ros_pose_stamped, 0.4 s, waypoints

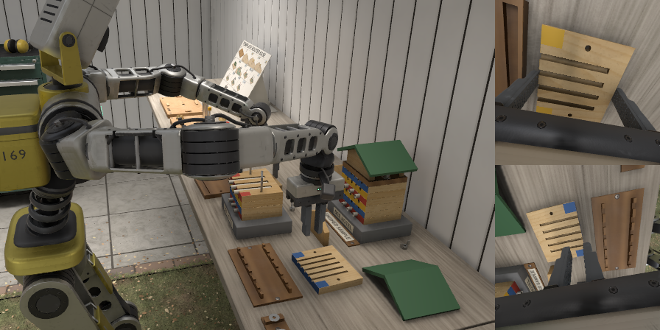R 509 -304 133, 1 0 -100, -100 -2 -1, 18. L 568 182 24, 0 0 -100, 100 2 0, 109. Base. Camera 85 -1072 666, 31 86 -41, 94 -33 1
right_pose: {position: {x: 0.5090, y: -0.3043, z: 0.1326}, orientation: {x: -0.715, y: 0.699, z: -0.003, w: 0.005}}
right_gripper: {position: 0.0184}
left_pose: {position: {x: 0.5680, y: 0.1825, z: 0.0244}, orientation: {x: 0.698, y: 0.716, z: 0.001, w: 0.000}}
left_gripper: {position: 0.1094}
base: {forward: 0.0000, left: 0.0000, turn_left: 0.000}

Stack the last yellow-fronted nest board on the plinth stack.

right_pose: {position: {x: 0.5092, y: -0.3043, z: 0.1325}, orientation: {x: -0.715, y: 0.699, z: -0.003, w: 0.005}}
left_pose: {position: {x: 0.5639, y: 0.1708, z: 0.1589}, orientation: {x: 0.702, y: 0.712, z: 0.002, w: -0.001}}
left_gripper: {position: 0.1040}
base: {forward: 0.0002, left: 0.0000, turn_left: 0.000}
